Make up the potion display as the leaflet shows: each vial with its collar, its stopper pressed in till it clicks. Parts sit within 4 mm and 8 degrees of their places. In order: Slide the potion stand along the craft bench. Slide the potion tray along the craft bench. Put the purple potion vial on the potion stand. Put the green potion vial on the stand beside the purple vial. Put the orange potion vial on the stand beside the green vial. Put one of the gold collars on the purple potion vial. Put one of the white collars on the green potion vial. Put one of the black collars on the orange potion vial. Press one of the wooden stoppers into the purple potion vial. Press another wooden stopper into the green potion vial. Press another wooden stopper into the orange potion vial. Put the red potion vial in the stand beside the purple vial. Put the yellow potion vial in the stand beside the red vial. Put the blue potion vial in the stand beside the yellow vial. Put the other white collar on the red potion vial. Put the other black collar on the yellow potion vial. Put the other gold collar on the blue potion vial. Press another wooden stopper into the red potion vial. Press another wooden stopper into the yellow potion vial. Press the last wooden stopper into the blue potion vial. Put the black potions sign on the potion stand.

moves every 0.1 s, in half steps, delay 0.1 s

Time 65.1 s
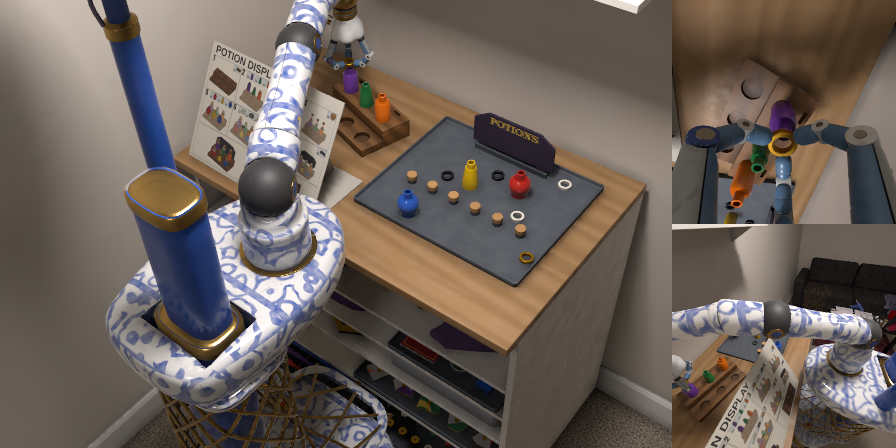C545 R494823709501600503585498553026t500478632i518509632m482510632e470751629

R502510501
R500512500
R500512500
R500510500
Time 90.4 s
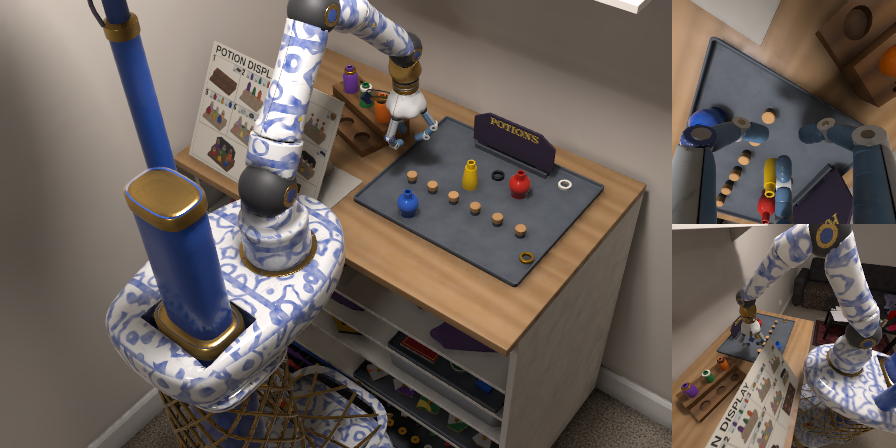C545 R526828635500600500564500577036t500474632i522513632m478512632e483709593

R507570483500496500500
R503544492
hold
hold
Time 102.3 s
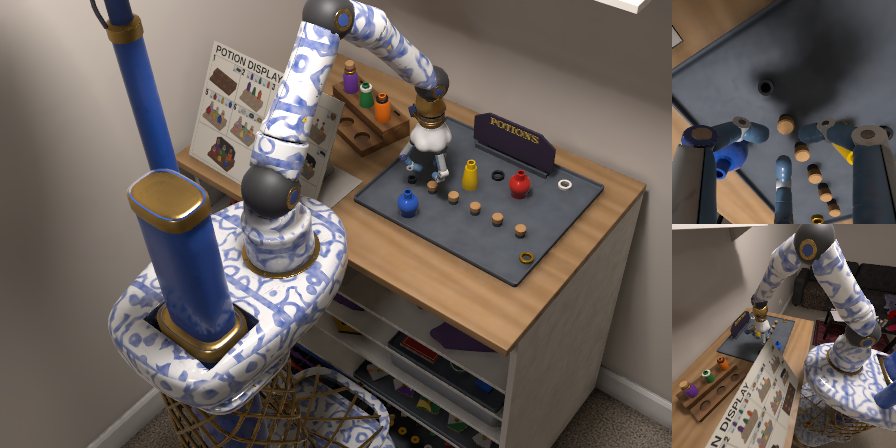C545 R538838620499600500599501487036t500474632i522513633m477513632e488714596

R496500502
hold
hold
hold
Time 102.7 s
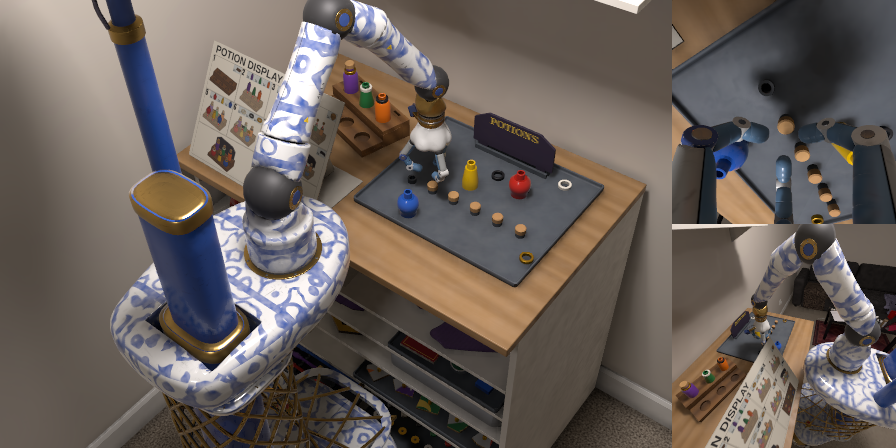C545 R538838620499600500599501487036t500474632i522513633m477513632e489714596

R502522497
R503540495501502498500
R503530495
R502510497
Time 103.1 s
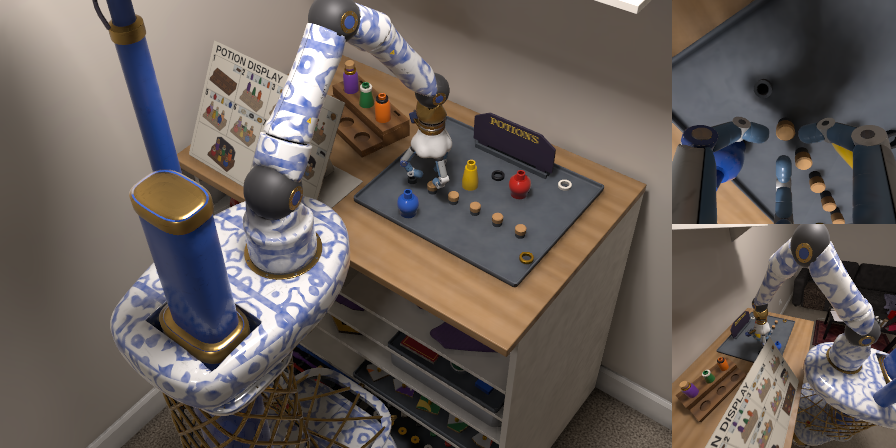C545 R538843619500600500599500486036t500474632i522513633m477513632e491716597

hold
hold
R503512500
R507526497
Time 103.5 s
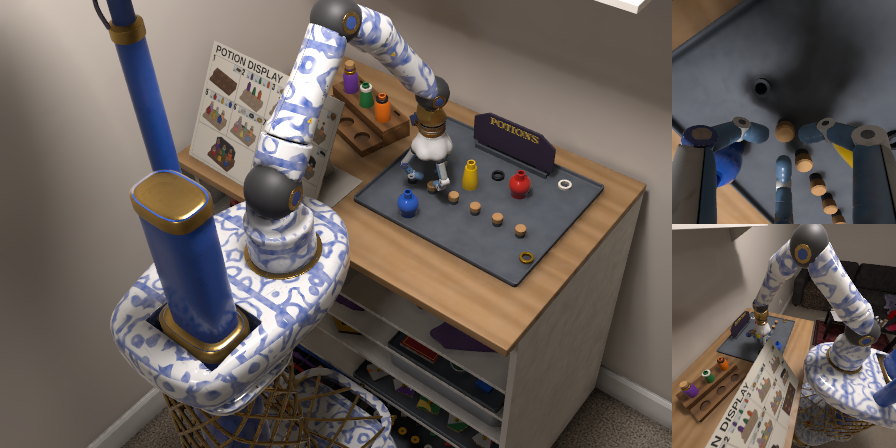C545 R539844619500600500599500486036t500474632i522513633m477513632e491717597

R506532499
R501528498
R498516499
R500506500
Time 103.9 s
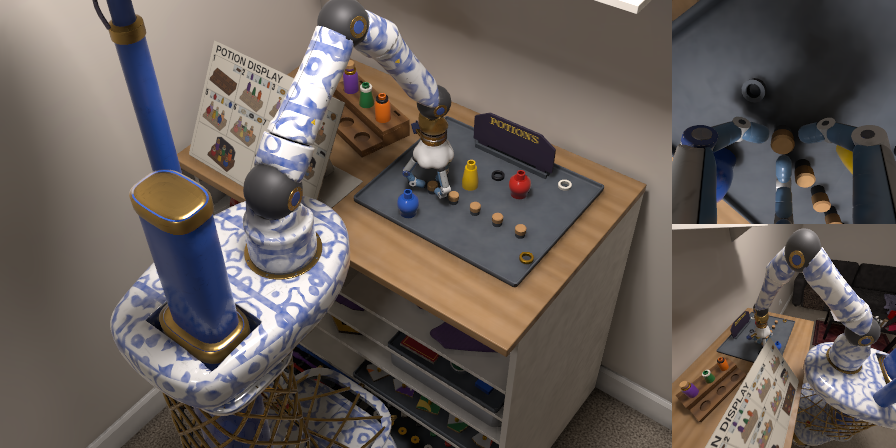C545 R539850619500600500599500486036t500474632i522513633m477513632e495720599

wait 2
Rt500503500i498498500m502499500
Rt500505500i496497500m504498500
Ri496497500m504498500
Rt500504500i495498500m504498500
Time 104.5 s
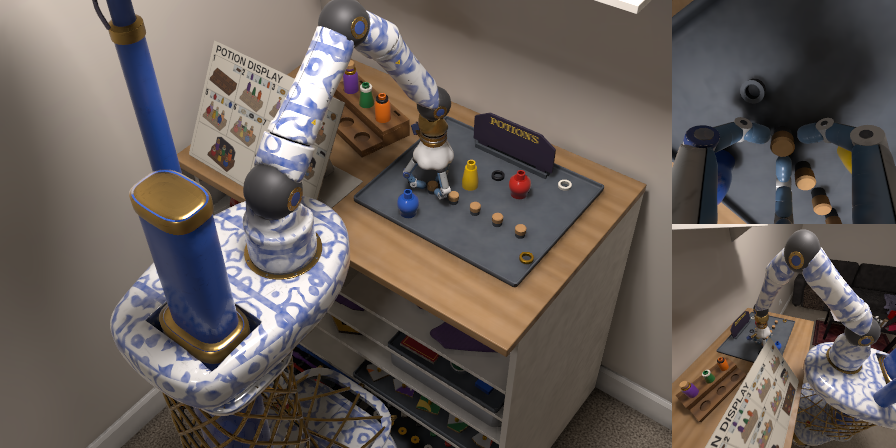C545 R539850619500600500599500486032t500477632i521512633m479512632e495721599

Rt500503500i495498500m504498500
Rt500503500i495498500m504498500
Rt500499500i496497500m504498500
Rt500501498i496497497m504498497
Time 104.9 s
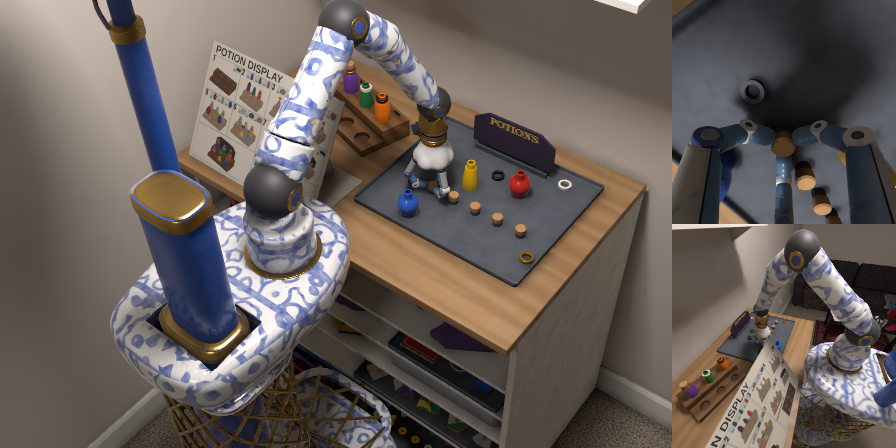C545 R539850619500600500599500486023t500480633i516509633m483510633e495721599

Rt500507495i489494491m511494492
Rt500513492i483491486m517491487
Rt500514492i482491486m517490487
hold
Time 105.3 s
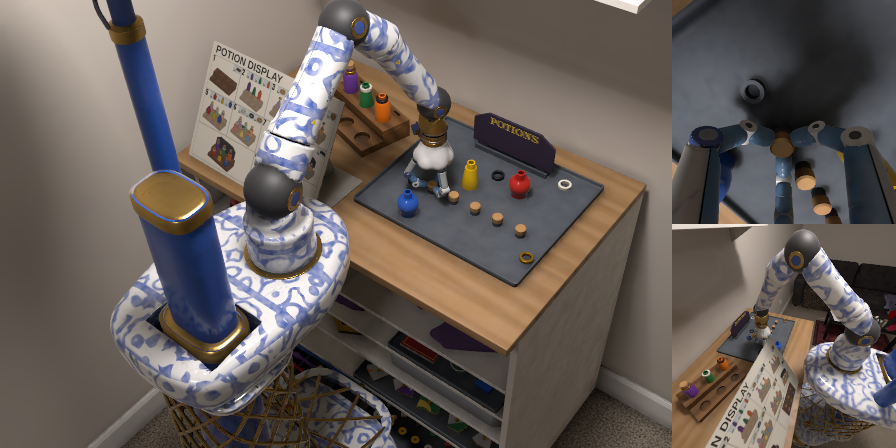C545 R539850619500600500599500486020t500481631i514508632m484509631e495721599

Ri483490487
R500496500
R500492500m517490487
R498476499
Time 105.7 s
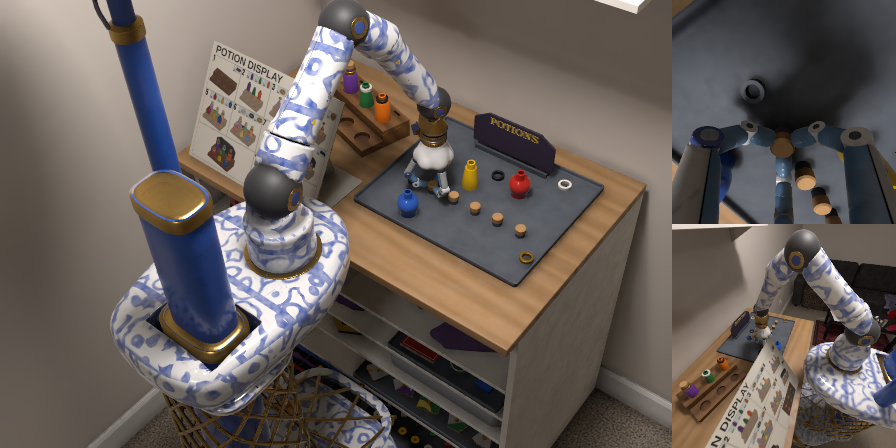C545 R539850619500600500599500486020t500481632i514508632m484509632e495721599

R498456499
R495430507500498500500
R492410519499494502500
R482408536499490502500
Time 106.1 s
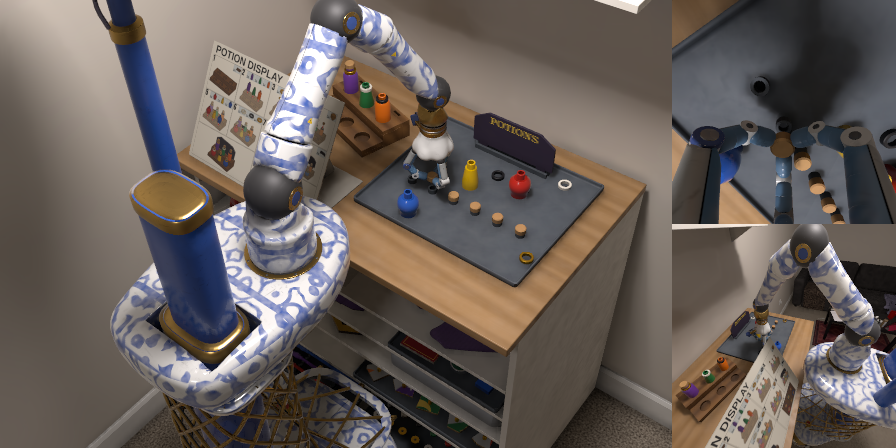C545 R539841620500600501599500487020t500481632i514508632m484509632e491715596

R472418553498484499500
R465436573498480499500
R458452583499478502500
R456468589499476502500
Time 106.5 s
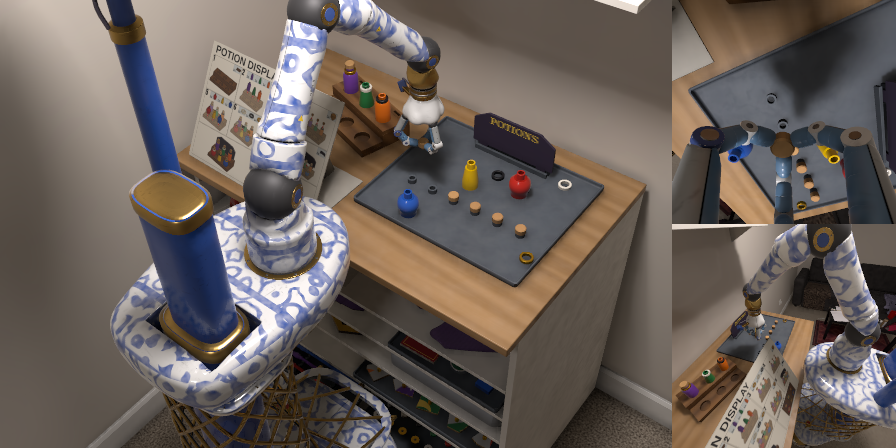C545 R534823631501600500600499498020t500481632i514508632m484509632e481709594

R455478593500474500500
R454486595500474500500
R453494594500474500500
R453498594502474501500
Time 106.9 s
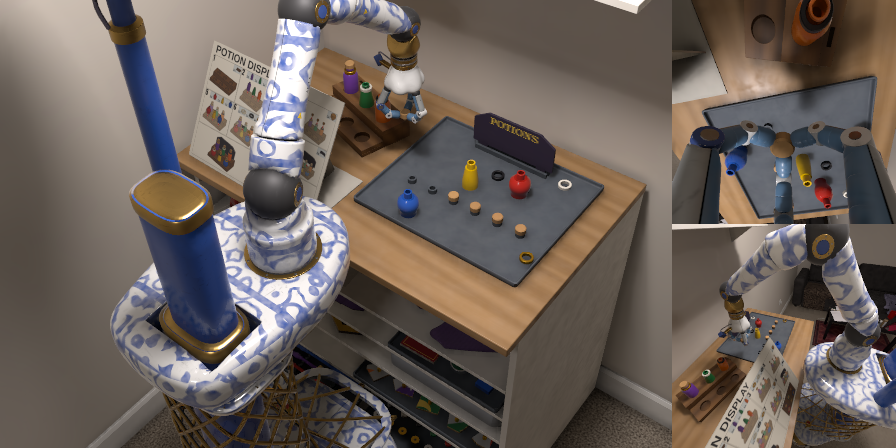C545 R524818650500600499599500516020t500481632i514508632m484509632e477712599

R454498595502474501500
R453500597503474500500
R454502595501474498500
R453502594500474500500
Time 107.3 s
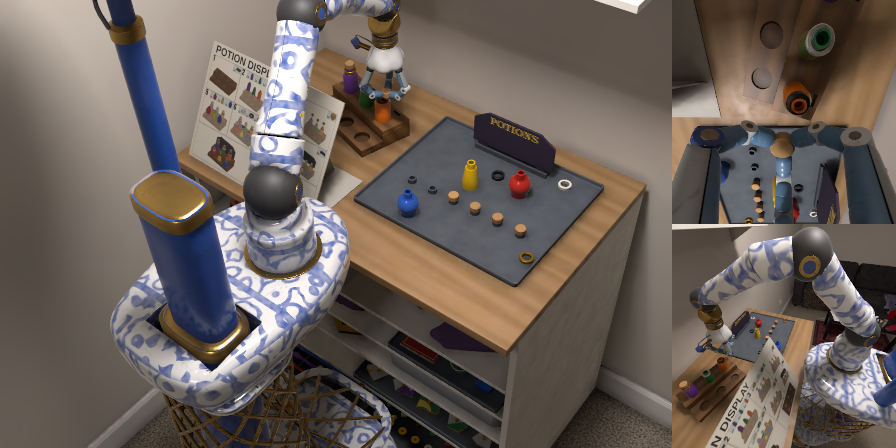C545 R514818671500600499594500535020t500481632i514508632m484509632e475720608

R455506591502474501500
R467514570503480500500
R479518544503488500500
R490512520
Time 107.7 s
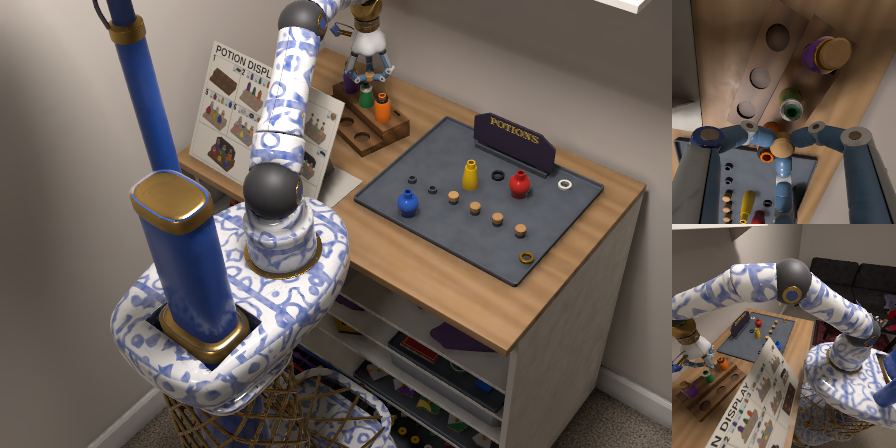C545 R506820689500600499586501551020t500481632i514508632m484509632e474732618

R498504506
hold
hold
R500500500
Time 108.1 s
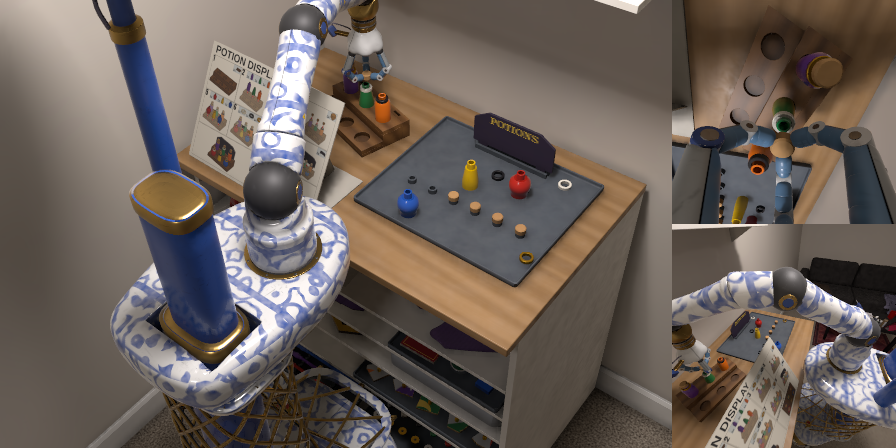C545 R504822692500600500585500553020t500481632i514508632m484509632e474735620

R499504502
R496508502500498500500
R496510502
R496508502
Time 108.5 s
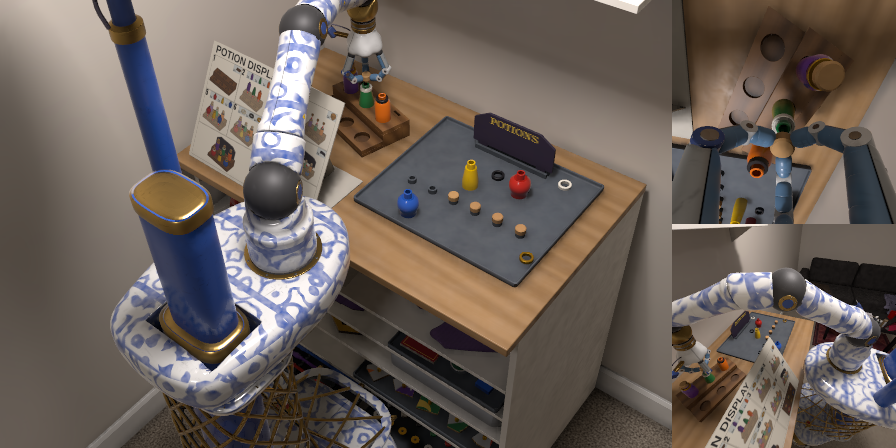C545 R504823692500600500584500554020t500481632i514508632m484509632e474735620

R498508503
R499510502
R500512500
R500510500
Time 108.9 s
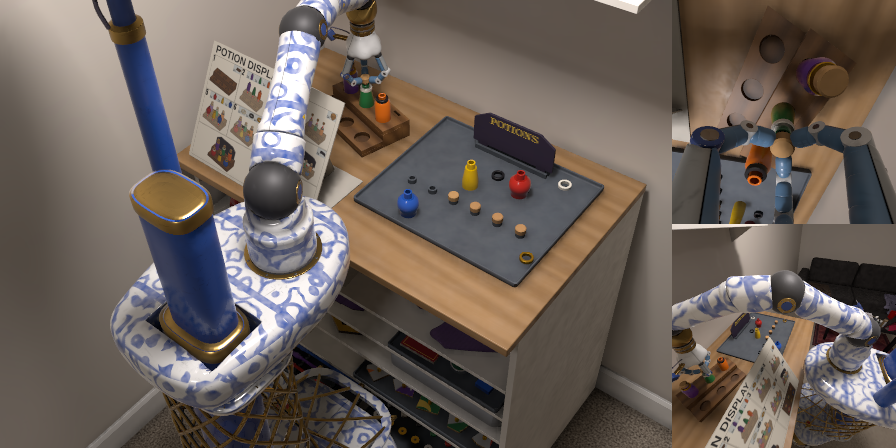C545 R503825693500600500584500554020t500481632i514508632m484509632e474737621

R500510500
R501510498
R501512498
R500512500
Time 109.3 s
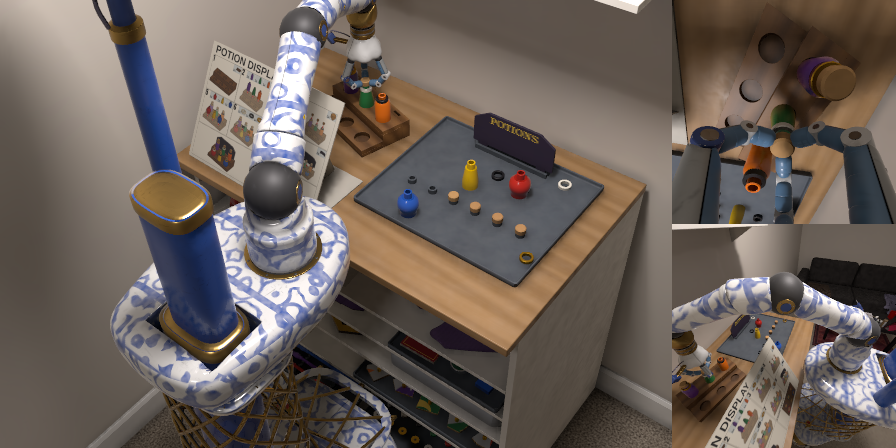C545 R503827693500600500584500554020t500481631i514508632m484509632e474737621

R500516500
R502518501i484489488m516489488
R500520500
R500524500
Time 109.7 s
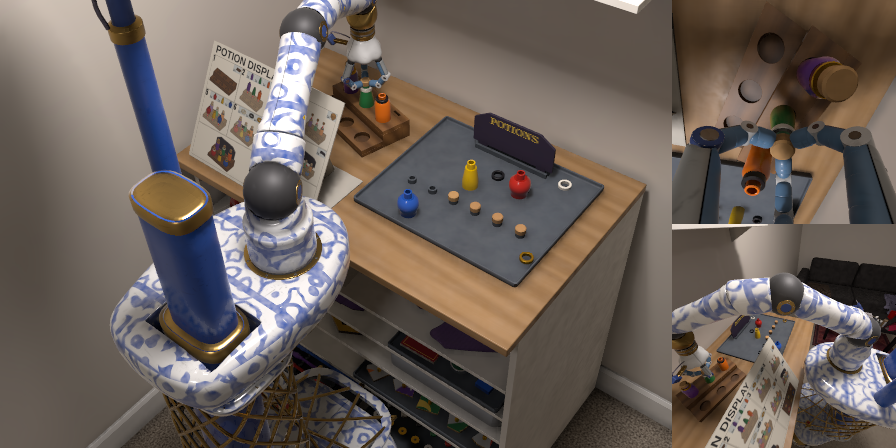C545 R503828693500600500584500554018t500482630i514508630m485508630e474738621

R500528500t500511494i483491488m517491489
R500530500
hold
hold
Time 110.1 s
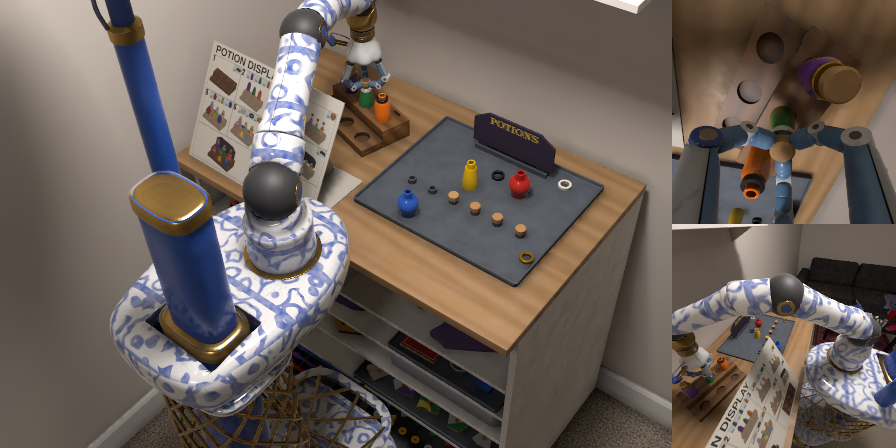C545 R503829693500600501584499554018t500482628i514508629m485508628e474738622

hold
R501512498t500506498i491495496m509495496
R501500498t500500501i499499500m501499500
R500500500t500499500i499500500m501500500
R500500500t500499499i500500499m500500499
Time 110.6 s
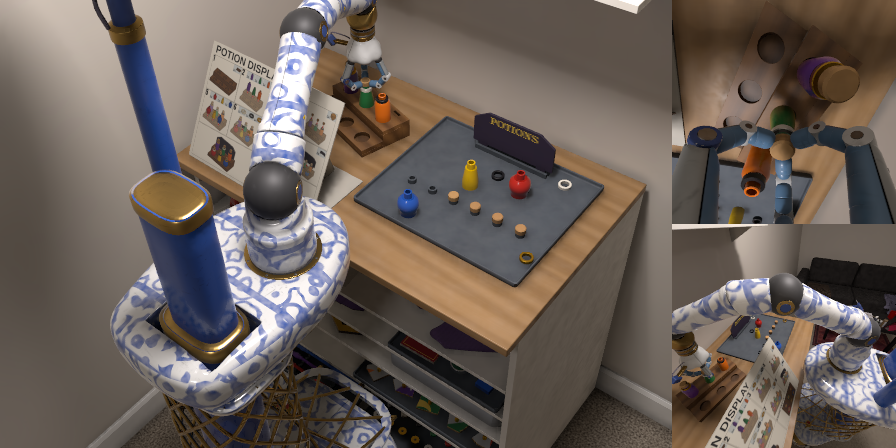C545 R503828693500600500584500554021t500481629i515508630m484509629e474738621

R500498500t500498499i501500499m499501499
R501496498t500498500i501501499
R501484498t500497501i502501500m498501500
R503472495t500498500i501501500
R517464470500498500500t500500499m499500500
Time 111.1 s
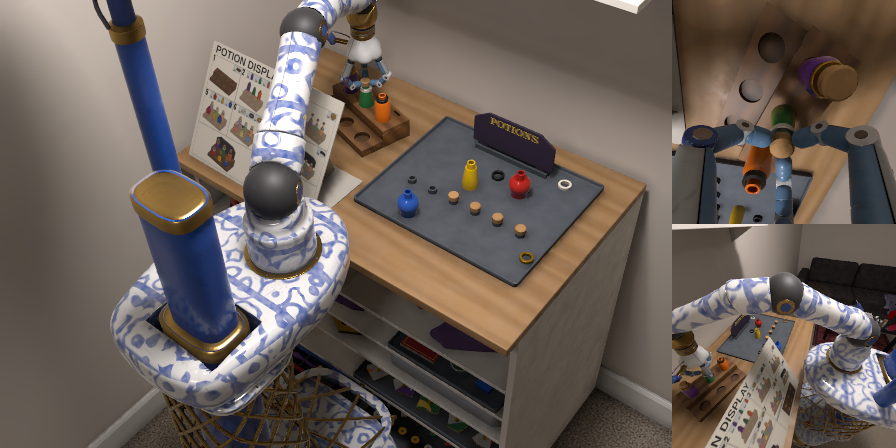C545 R503827693500600500584500554025t500478629i517509629m482510629e474737621

R533460443500494500500t500500501i503502501m498501501
R545468419500492500500t500499502i504503502m497502502e505434455
R552482410500492500500t500498503i504503503m497502503
R555492406497490500500t500498502i503502502
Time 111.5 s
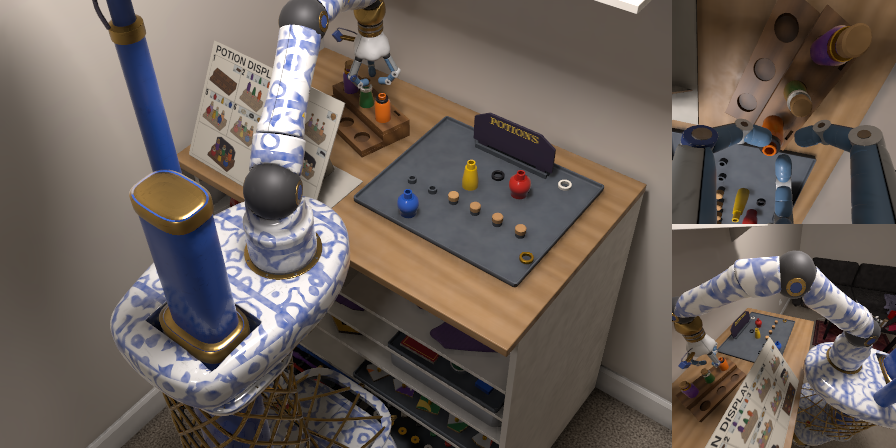C545 R509819682500600501582500557029t500477630i519511630m480511630e475726614

R556496405497490500500t500498502
R556496405497490500500m499501501
R553498405498490499500i501500501
R556500405498490499500
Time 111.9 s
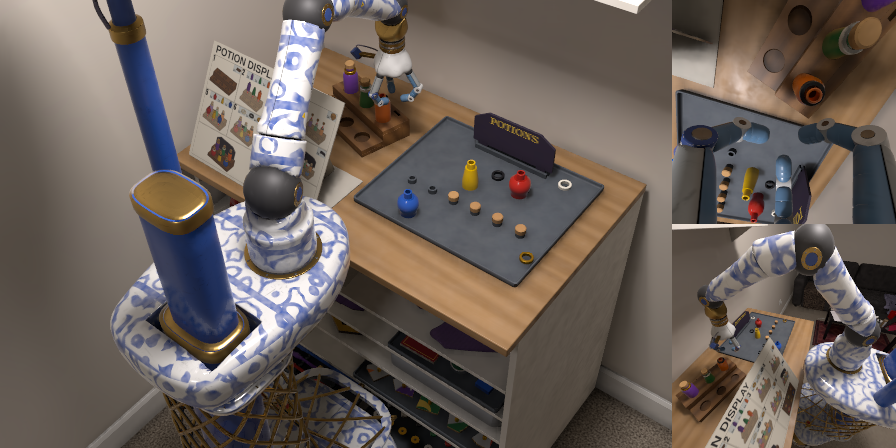C545 R521818662500600500578500562035t500474633i522513632m478512632e479716603

R555502406497492500500
R555506406497492500500
R555510406498490499500
R555516406498490499500
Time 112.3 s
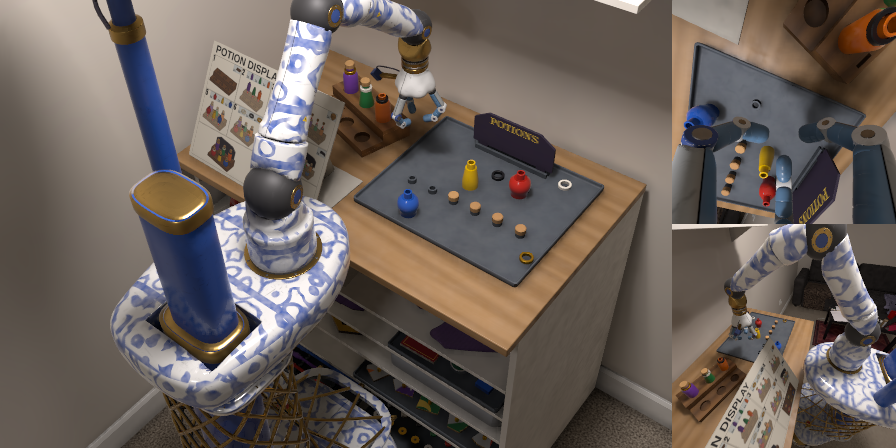C545 R533818642500600500574500568036t500474633i523513633m478513633e484710593

R554522408497490500500
R553534412497492500500
R548548419498492499500
R542566431500492500500
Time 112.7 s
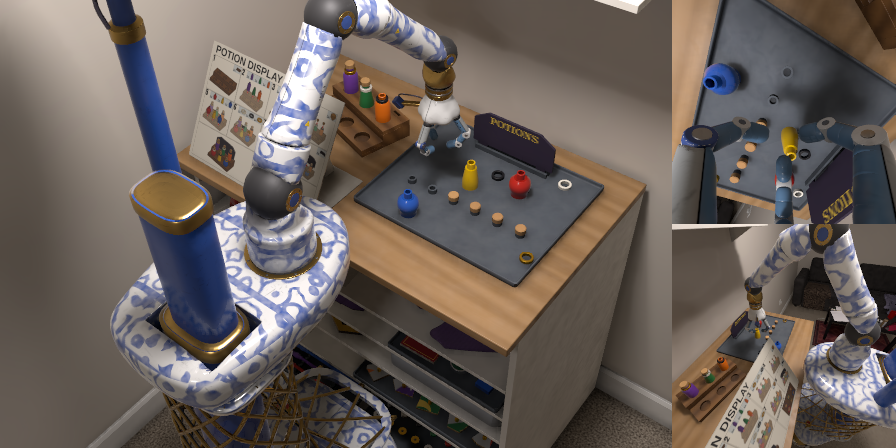C545 R544823622500600499569501573036t500474633i523513633m478513633e491709586

R532580444500494500500
R522574466
R509560484
R502534494
